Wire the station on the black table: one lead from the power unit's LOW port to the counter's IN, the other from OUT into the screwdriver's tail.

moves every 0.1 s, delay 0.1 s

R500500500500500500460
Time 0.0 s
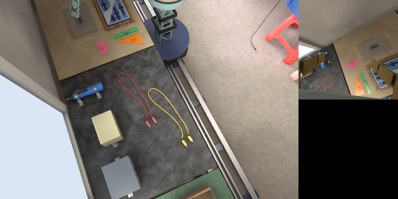C571 R420686436463590478513529595176e476496477

R503501495499500500460
R508502487498500500460
R515505475496500499460
R522508463494501497460
R528511454492502496460
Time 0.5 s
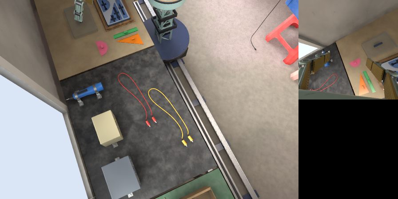C571 R426688426464590474515533593136e477498471

R532512449490502495460
R533514447488503493460
R533515447487503491460
R533516448486504489460
R532515448486504487460
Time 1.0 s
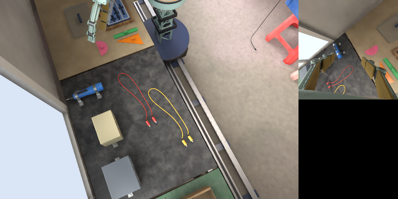C571 R441694401470587462525546585106e480504456

R531517449487504485460
R530518451487505484460
R530519452487506483460
R529520454488506481460
R529521454490505480473
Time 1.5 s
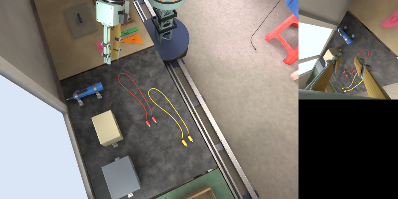C571 R457704375486584447548552570046e479516439

R528523455491505479500
R529524455492505478500
R529525454493505477500
R529527454494505477500
R528530454495504476500
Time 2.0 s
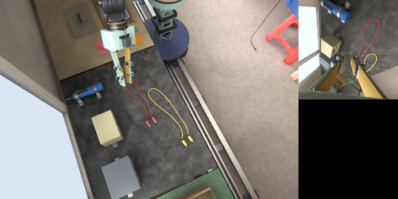C571 R472717350509578438573537557026e475533422

R528532455497503477500
R528534456498502478500
R527533459499501481500
R522532463499500484500
R517526471499500488500
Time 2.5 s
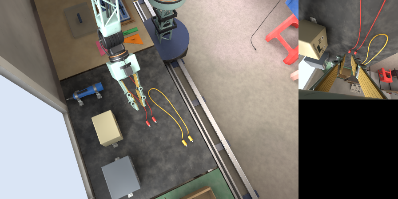C571 R488736324534569436585506552026e471563402

R512519481499500492500
R506510490499500496500
R502503496
hold
hold
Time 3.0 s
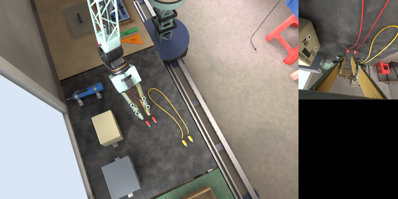C571 R491741318540566436585500552026e470571398

R500502499
R503508494
R505515489
R506521487500499500500
R505521489
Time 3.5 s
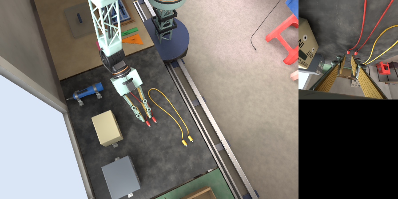C571 R493745315540565436585500553026e471574396

R504518493
R502513496
R501507499
hold
hold
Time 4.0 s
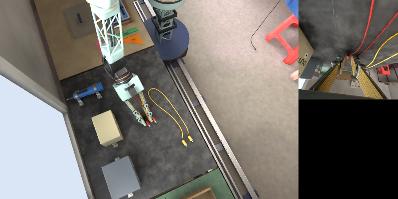C571 R494753312541565436585500553026e471583392

hold
hold
R500500499500500500474
hold
hold
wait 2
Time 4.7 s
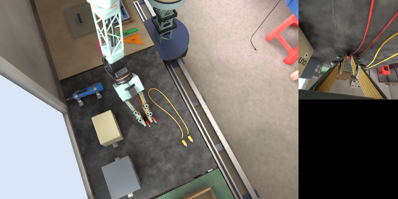C571 R494753312540565436585500553026e472583392

hold
hold
hold
hold
hold
R499490501500501500500
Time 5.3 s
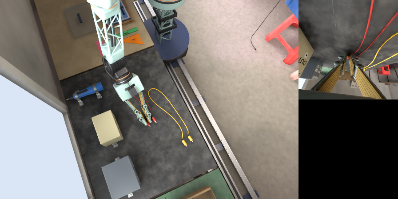C571 R494753312540565436585500553013e472583392

R498479503500503500500
R494474511500509500500
R489477519500516500500
R485486524500521500500
R483494526500523500500
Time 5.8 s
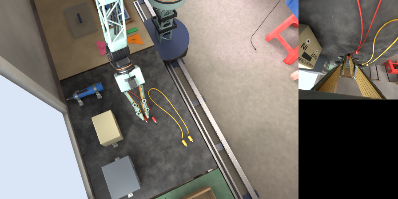C571 R490742320526565428594499534013e475570396

R481500528500525500500
R480499530501528501500
R478499532501530502500
R478500534501531502500
R476501536501533502500
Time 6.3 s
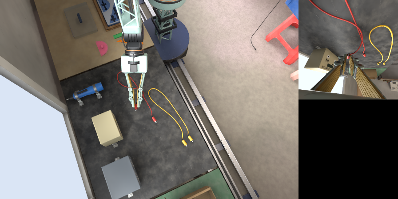C571 R479741336491565425599498487013e484568393

R476501537501536503500
R475502539501537503500
R475503539502537504500
R475504539502537503500
R475505539502538503500
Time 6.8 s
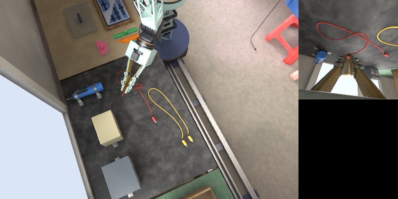C571 R466742357451566443574497433013e504569387

R473505535502535503500
R471506526503530503500
R472506513503521502500
R477505501
R485502496
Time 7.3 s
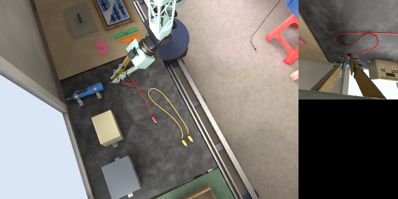C571 R452744368431566470540500408013e509571385

R494501497500501500500
hold
hold
R493500497
R487500494
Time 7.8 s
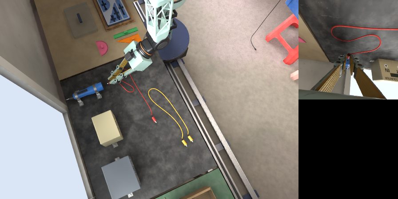C571 R450744367430566471539500408013e508571385

R485501493
R487500494
R490499495
R491500496
R492500497
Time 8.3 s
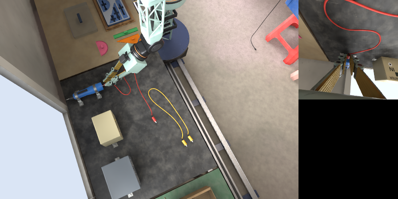C571 R444745364431566471539500408013e502571387

R491500496499500501500
R490500495
R489500495
hold
hold
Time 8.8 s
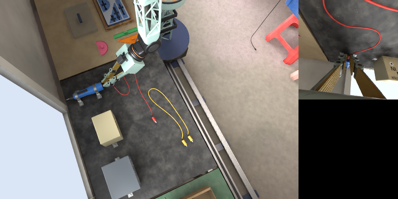C571 R442745363432567471539500408013e500570388

R495500498
R497500499
R500500500
R501500501
R501500501
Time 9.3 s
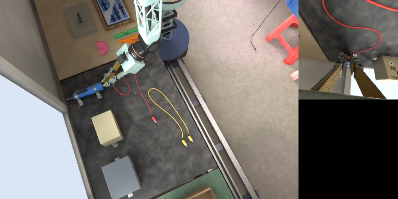C571 R442745363430566470539500408013e500571387

hold
hold
R501500501500500500513
hold
hold
hold
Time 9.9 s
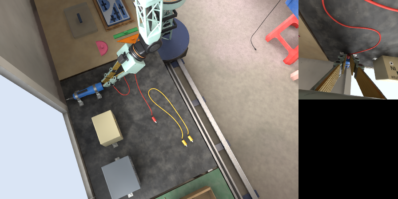C571 R442745363430565470539500408022e501571387

hold
hold
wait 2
R506494503
R515487505500499500500
R527480504500495500500
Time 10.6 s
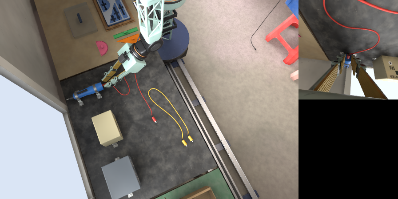C571 R445742364431565470540500408026e504569387

R533479499500489500500
R535486488501480501500
R533496477500472501500
R530503471500469500500
R530504471499467499500
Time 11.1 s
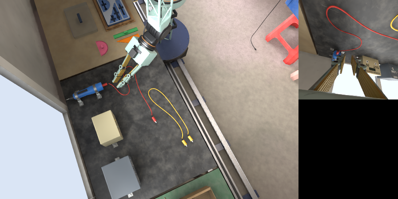C571 R463736356445565447570502429026e507564389

R531504471499466498500
R531505470499466498500
R531505470499465498500
R531505471498465497500
R529506472499465496500
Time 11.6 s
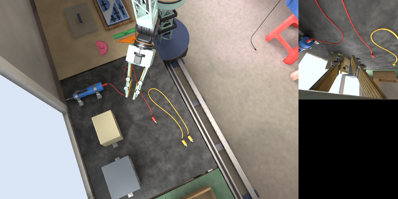C571 R479739340482565426598503479026e491566392

R530506473499465496500
R528507474499466497500
R527507476499468497500
R524507477500470497500
R520506480500473497500
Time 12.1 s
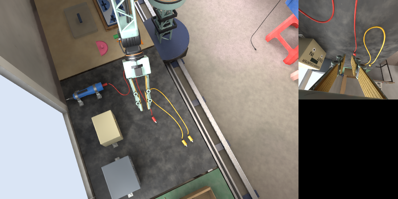C571 R494742328520565427596502528026e480569395

R515505486500479498500
R509503491500486498500
R504501495499493499500
R500501498499497499500
hold
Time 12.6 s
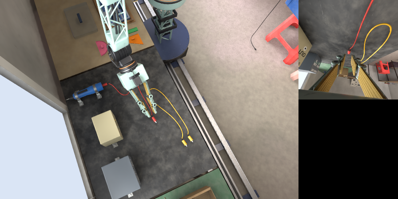C571 R500744322540564435585500553026e474573395

hold
R503505495
R506511491
R507516490500501500500
R505516493
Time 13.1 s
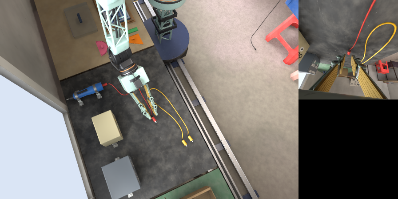C571 R501747319541564435585500553026e475576393

R503514495
R502511497
R501506500
R500503500
hold
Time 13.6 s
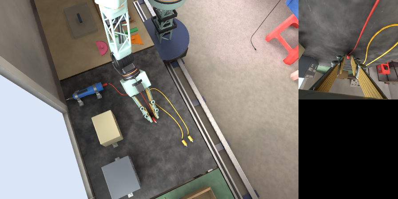C571 R502753317540564434585500552026e476582390

hold
R500499500500500500474
hold
R500500500
hold
hold
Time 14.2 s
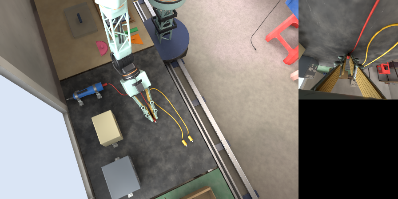C571 R502753317540564434585500552013e476582390

hold
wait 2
R500491500
R500482500500502500500
R497475498501509500500
R495476495500516500500
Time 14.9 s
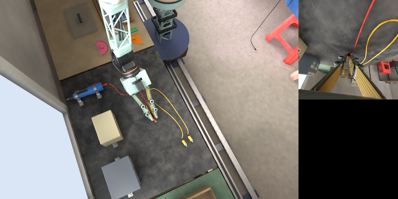C571 R502748317538564433587500550013e477579391

R493484494500521501500
R491492494500524501500
R491498494500526501500
R490499494499527502500
R490499494500528502500
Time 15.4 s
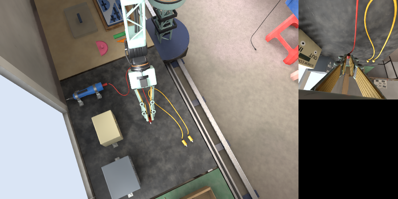C571 R497741314508564423600498509013e494570389

R491499494500529502500
R491500495500529503500
R491500495500529503500
R491500495501528503500
R492500495501528503500
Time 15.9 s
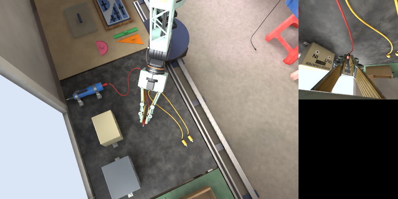C571 R492741311472564428593498463013e517570385

R493501495501527502500
R493502496501526502500
R493503496501525502500
R494503496501524502500
R494503496500523502500
